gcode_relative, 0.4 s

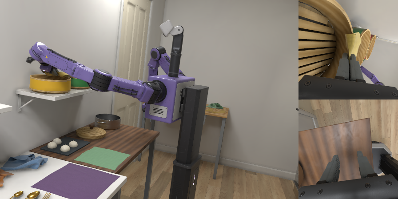R 362 -362 907, 2 -9 -100, -99 -17 0, 44. L 581 414 1268, 28 -79 -54, 13 -52 84, 7. Base. Camera -567 1549 1457, 43 -88 -18, -88 -45 11

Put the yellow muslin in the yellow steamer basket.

T2 G91 G1 X-3.5 Y10.6 Z-7.1 A4.3 B1.7 C0.1 S4.9
